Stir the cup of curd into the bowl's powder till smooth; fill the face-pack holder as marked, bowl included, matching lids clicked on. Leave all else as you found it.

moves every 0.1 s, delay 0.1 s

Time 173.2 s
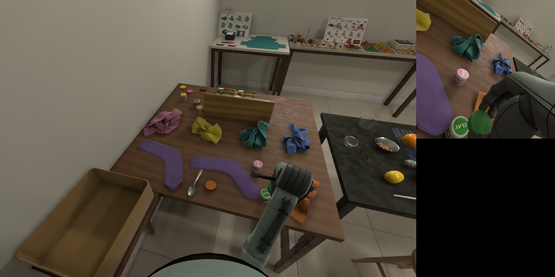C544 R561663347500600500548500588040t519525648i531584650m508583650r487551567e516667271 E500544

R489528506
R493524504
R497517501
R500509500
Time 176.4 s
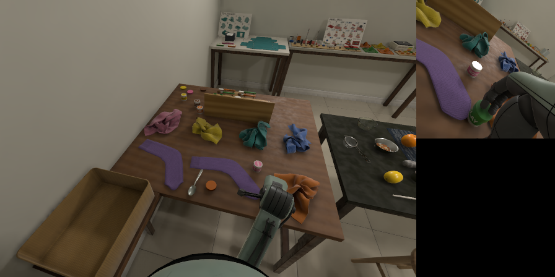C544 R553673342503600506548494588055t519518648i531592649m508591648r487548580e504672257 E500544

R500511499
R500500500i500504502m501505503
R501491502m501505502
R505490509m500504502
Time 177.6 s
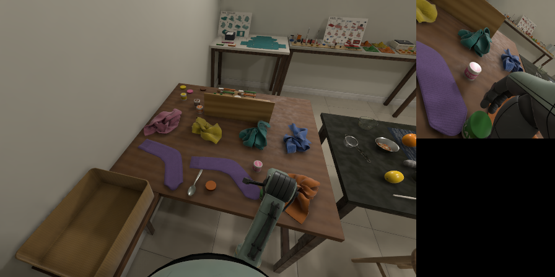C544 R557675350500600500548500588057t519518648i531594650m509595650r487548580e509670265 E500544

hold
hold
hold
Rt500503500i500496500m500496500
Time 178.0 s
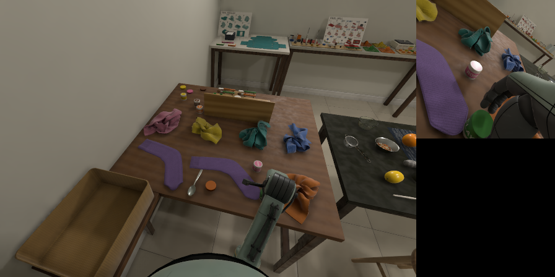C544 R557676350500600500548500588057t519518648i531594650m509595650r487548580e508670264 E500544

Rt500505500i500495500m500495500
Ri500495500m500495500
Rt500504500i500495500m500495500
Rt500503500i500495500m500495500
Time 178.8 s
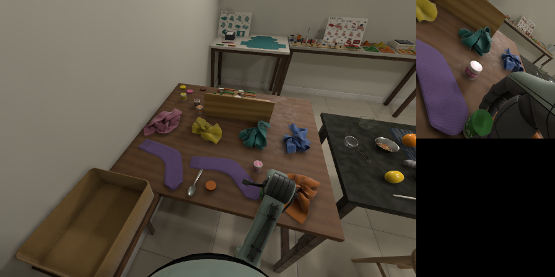C544 R557676350500600500548500588044t520522649i531586650m509584650r487548580e508670264 E500544

Rt501518497i499491498m499495497r500500497
Rt502527494i499488497m499491496r500500496
Rt502527494i498487497m500489496
R500498500t502527494i498486497m500488496r500500496
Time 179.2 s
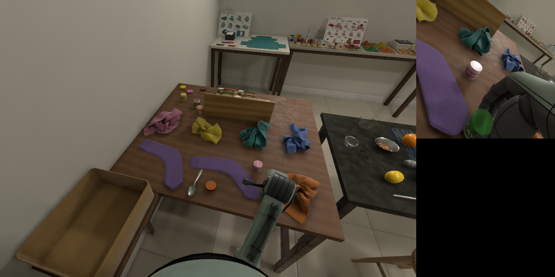C544 R557676350500600500548500588040t519525648i531585650m508584649r487548577e508670264 E500544

R500494500
R500489500r500500497
R500485500r500501497
R500484500
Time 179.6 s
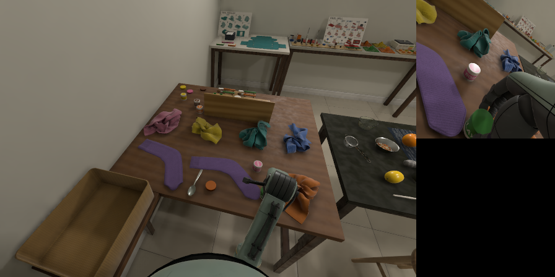C544 R557673350500600500548500588039t519526648i531585650m508584649r487548573e509670265 E500544

R500486500i498485496r500501497
R500491500
Rr500501497
R500499500
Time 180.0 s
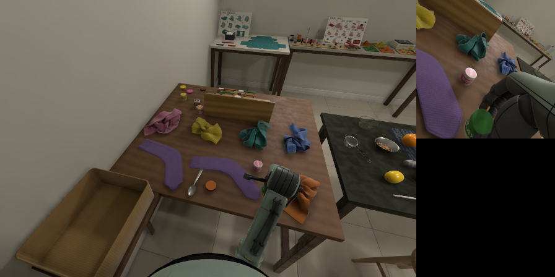C544 R557668350500600500548500588039t519526648i531585650m508584649r487550570e512669268 E500544

hold
Rr500501499
R499495502500499500500
R497487505501498500500
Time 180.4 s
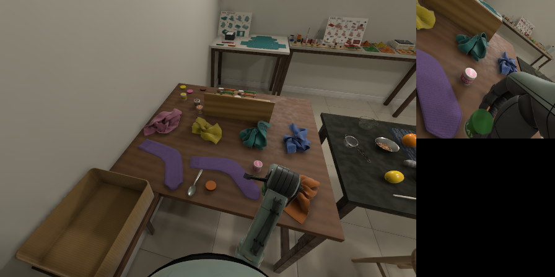C544 R557668350500600500548500588039t519526648i530585650m508584649r487551567e512669268 E500544

R494478513504495498500
R488473523506490496500
R484470530508487495500
R483468533509486495500
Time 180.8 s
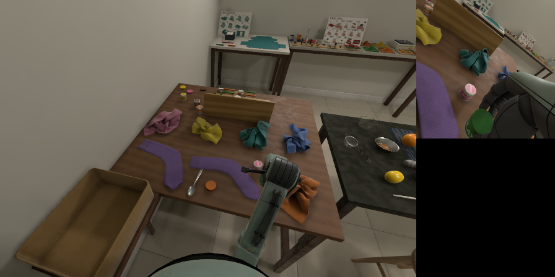C544 R553657358504600507538492592039t519526648i530585650m508584649r487551567e514667274 E500544

R483467534509485494500
R483467534509485494500
R482467535509486495500
R483467535509486495500
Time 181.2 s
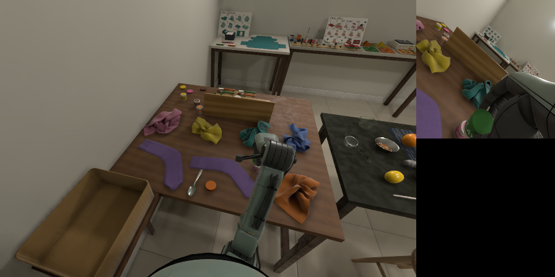C544 R546643374510597522515477596039t519526648i530585650m508584649r487551567e516662284 E500544

R484468533509486495500
R485470531509486495500
R488476526508489496500
R492483517506492497500
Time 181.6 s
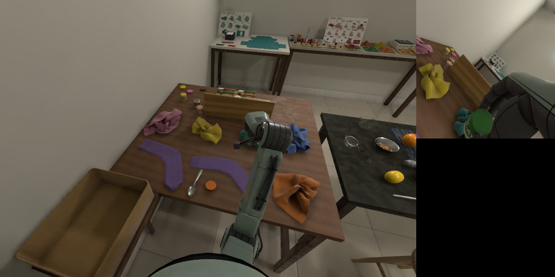C544 R539629389512593536492465593039t519526648i530585650m508584649r487551567e519656294 E500544

R495490510504495499500
hold
hold
hold
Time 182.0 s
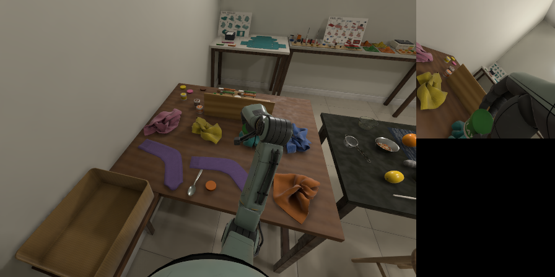C544 R537625393511591541486461591039t519526648i530585650m508584649r487551567e520654298 E500544

hold
hold
B504500501
B511500503
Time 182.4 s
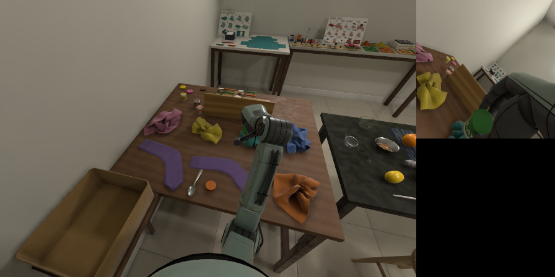C544 R537625393511591541486461591039t519526648i530585650m508584649r487551567e520654297 E500544

B519500505
B526500507
B534500509
B540500511
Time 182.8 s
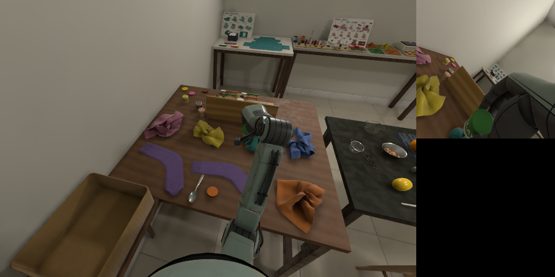C544 R537625393511591541486461591039t519526648i530585650m508584649r487551567e520654296 E500544

B545501513
B550501514
B555501513
B558501513
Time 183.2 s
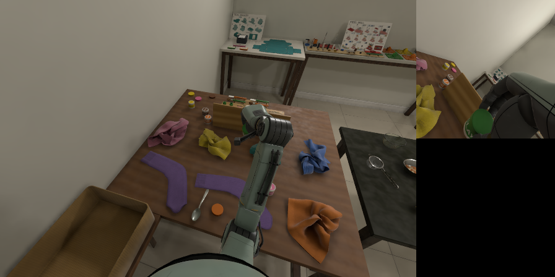C544 R537625393511591541486461591039t519526648i530585650m508584649r487551567e520654294 E500544

B560501515
B561501515
B561501515
B560501515
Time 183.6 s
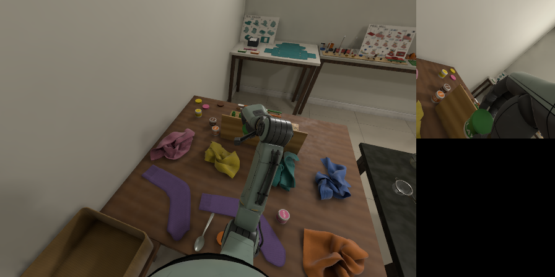C544 R537625393511591541486461591039t519526648i530585650m508584649r487551567e520654294 E500544

B559501515
B556501514
Rm500489497 B553501513
B548500511
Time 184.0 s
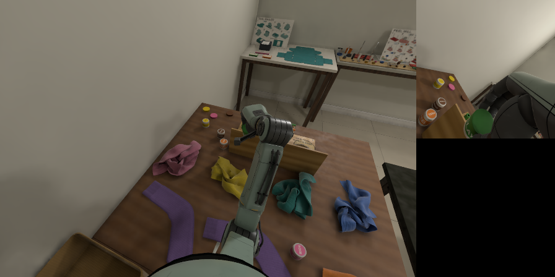C544 R537625393511591541486461591039t519526648i530585650m508584649r487551567e520654294 E500544

B542500510
B536500510
B530500509
B523500506
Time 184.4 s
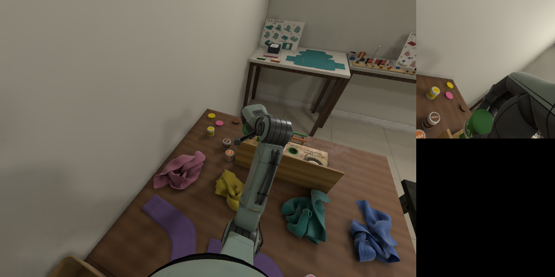C544 R537625393511591541486461591040t519526648i530585650m508584650r487551567e520654295 E500544

B516500505
B508500502
B503500497
B503500487
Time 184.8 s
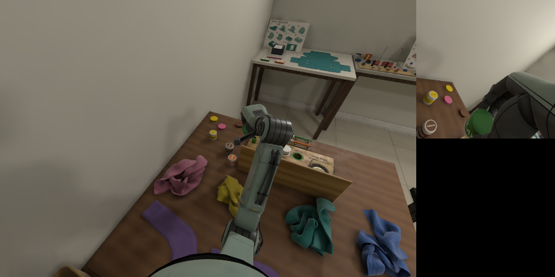C544 R537625393511591541486461591040t519526648i530585650m508584650r487551567e520654297 E500544

B508500475
R502501501 B512500463
B515500453
B517499446
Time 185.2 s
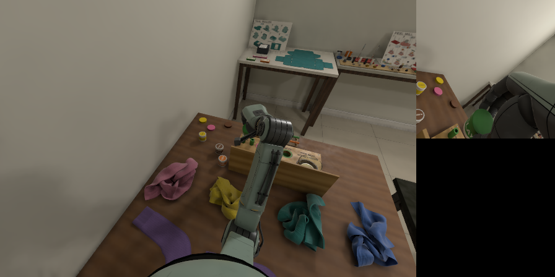C544 R538625393511591541486461591040t519526648i530585650m508584650r487551567e519654297 E500544

B519499442
B519499443
B518499444
R500500500 B517499448
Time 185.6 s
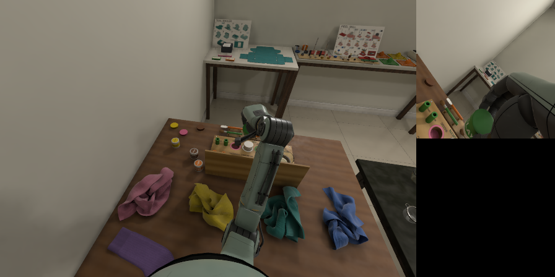C544 R538625393511591541486461591040t519526648i530585650m508584650r487551567e518654297 E500544

B515499456
B511500466
R499499500 B507500477
B504500488
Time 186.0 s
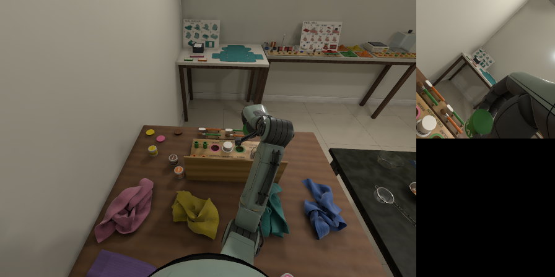C544 R538625393511591541486461591039t519526648i530585650m508584650r487551567e519654297 E500544

R498499499500500499500
hold
hold
hold
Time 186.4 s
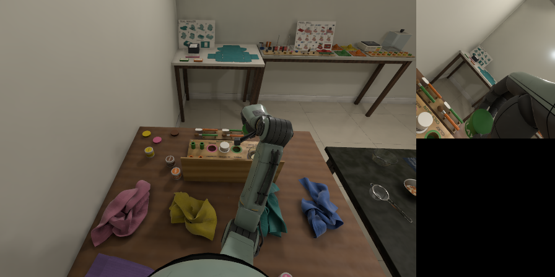C544 R537625393511591541486461591039t519526648i530585650m508584650r487551567e520654297 E500544

hold
R501508506497500501500
R502517513494500502500
R502527521490500502500
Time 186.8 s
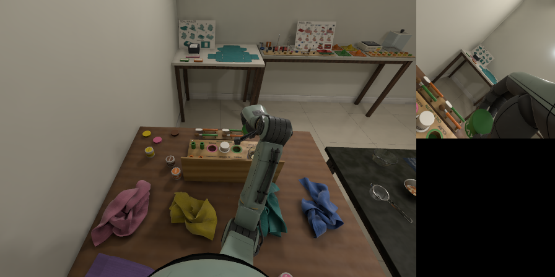C544 R538628395510592538486464592039t519526648i530585650m508584650r487551567e520654298 E500544

R503535527487500503500
R504539530487499504500
R504540530487499504500
R504539528487500503500
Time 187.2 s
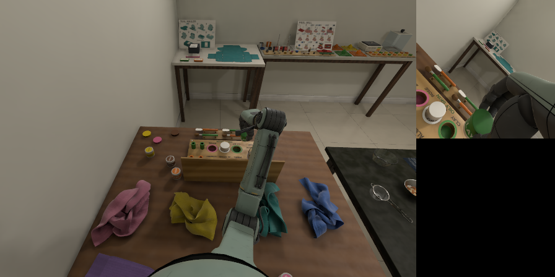C544 R539644406505598519487482597039t519526648i530585650m508584650r487551567e520649304 E500544

R504535527488500503500
R503528521491500503500
R502519514494500501500
R501509508497500500500
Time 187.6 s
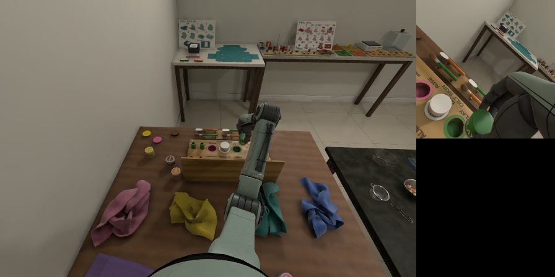C544 R540659415500600501487499599039t519526648i530585650m508584650r487551567e522641313 E500544

hold
hold
hold
R494506499
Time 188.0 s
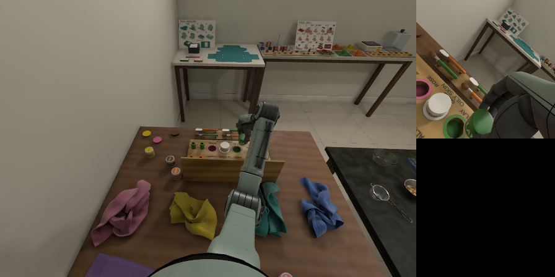C544 R540660417500600500487500599039t519526648i530585650m508584650r487551567e522639315 E500544

R487514499
R485519499
R488521499
R494519499
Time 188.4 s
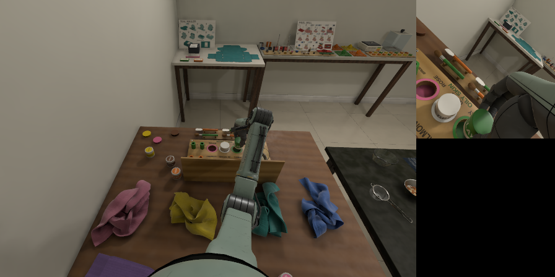C544 R536666416500600500487500599039t519526648i530585650m508584650r487551567e519642313 E500544

R498516499
R500514500
R500512500
R500507500
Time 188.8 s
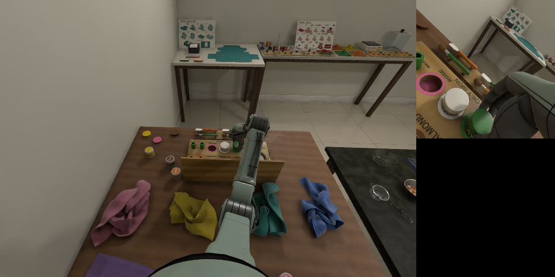C544 R534674416500600500487500599039t519526648i530585650m508584650r487551567e517645310 E500544

hold
hold
Rt501514498i499493499m500494499
Rt500499500i500499500m500499500
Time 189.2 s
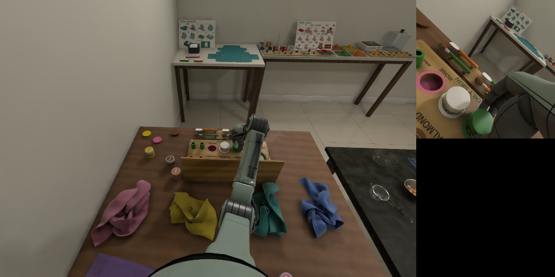C544 R534675416500600500487500599040t519525649i530585650m508584650r487551567e517646310 E500544

Ri500501500m500501500
hold
Rt500501500i500501500m500501500
Rt500499500i500501500m500501500
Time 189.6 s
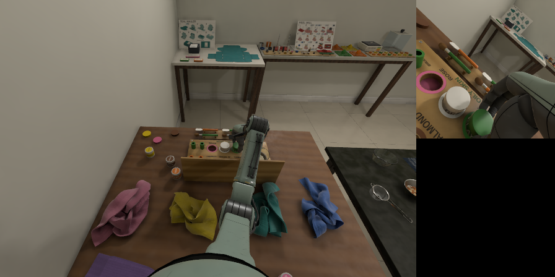C544 R534675416500600500487500599044t519523649i531586650m508585650r487551567e517646310 E500544

Rt500496500i500505500m500506500r500500501
Rt500494500i500507500m500509500r500498506
Rt501496500m500507500
Rt501499500i500502500m500503500r500499506
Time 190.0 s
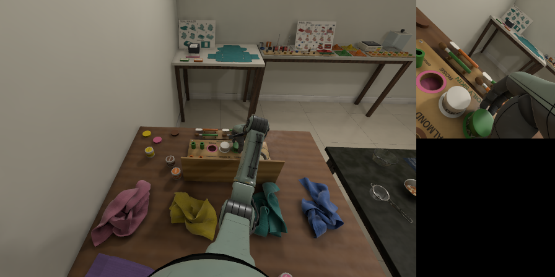C544 R534675416500600500487500599054t519519649i531592650m508592650r487550571e517646310 E500544

Rr500499507
Rt500501500
Rr500499504
hold
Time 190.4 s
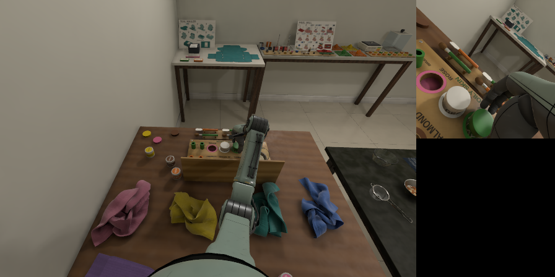C544 R534675416500600500487500599055t520519649i531593650m508594650r487548578e517646310 E500544

Rr500500501
hold
hold
R500490500t500499500i500501500m500501500
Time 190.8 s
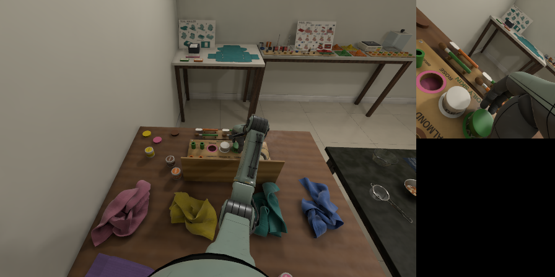C544 R534675416500600500487500599055t520519649i531593650m508594650r487548580e517646310 E500544

R499481500
R495479501
R488482502
R476487505
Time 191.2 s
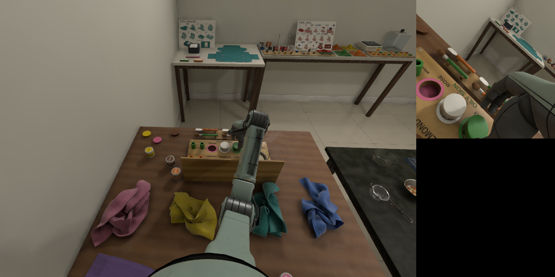C544 R533667416500600500487500599057t520518649i531594650m508594650r487548580e517644312 E500544

R464492507
R454495508
R450496509
R448496510
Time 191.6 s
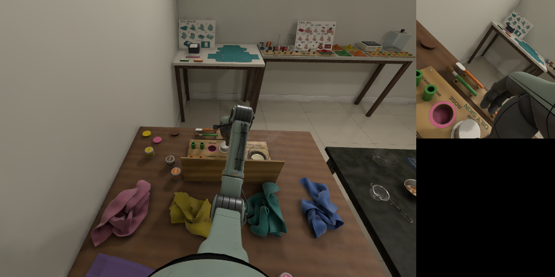C544 R516664420500600500487500599057t520518649i531594650m508594650r487548580e511643314 E500544

R448496510
R448498510
R448499510
R447499509
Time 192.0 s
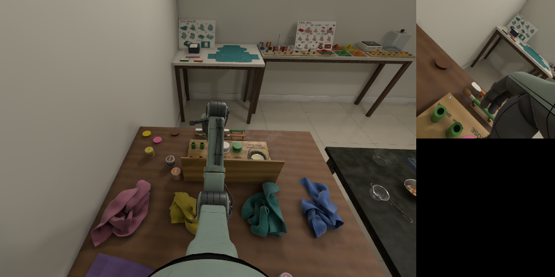C544 R492663424500600499487501599057t520518649i531594650m508594650r487548580e499642317 E500544

R448499509
R448501509
R448502510
R448503510
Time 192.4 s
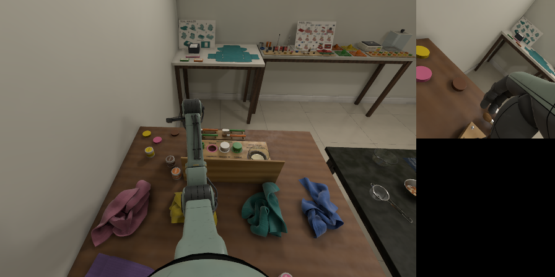C544 R469663429500600499487501599057t520518649i531594650m508594650r487548580e488638320 E500544

R448505509
R449507509
R449508510
R452509509
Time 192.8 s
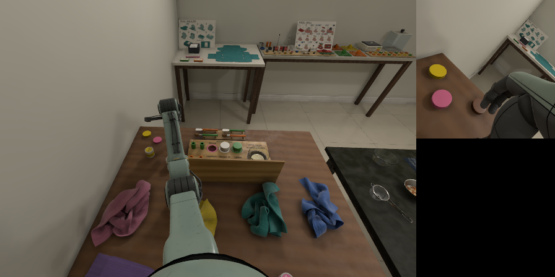C544 R446666433500600499487501599057t520518649i531594650m508595650r487548580e476632323 E500544

R457510508
R468508506
R480505504
R491503502
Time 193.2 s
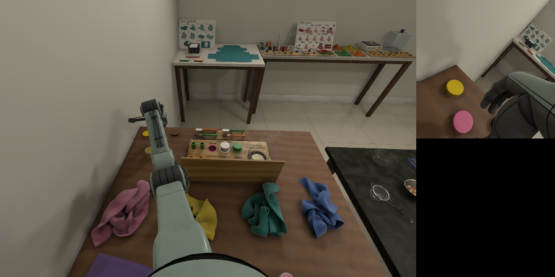C544 R429669436501600499487501599057t520518649i531594650m508595650r487548580e466623327 E500544

hold
hold
hold
hold
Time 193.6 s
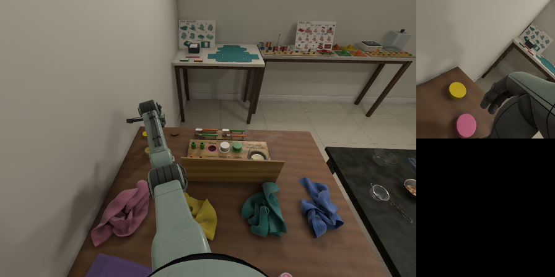C544 R427670436500600500487500599057t520518649i531594650m508595650r487548580e465622327 E500544

hold
R501500501
hold
hold
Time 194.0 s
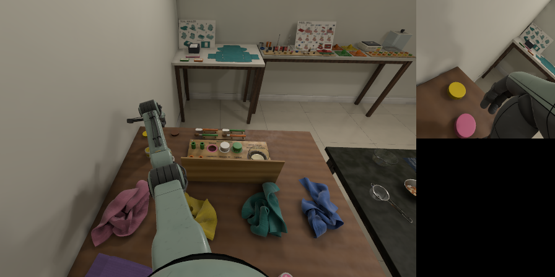C544 R427670437500600500487500599057t520518649i531594650m508595650r487548580e465622327 E500544

hold
R498507501
R495515503
R493523504
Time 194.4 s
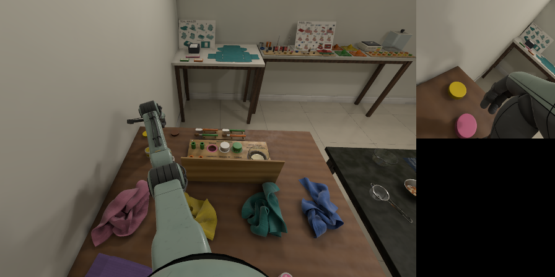C544 R427672437500600500487500599057t520518649i531594650m508595650r487548580e465622327 E500544

R493526504
R495523501
R498515500
R500508500
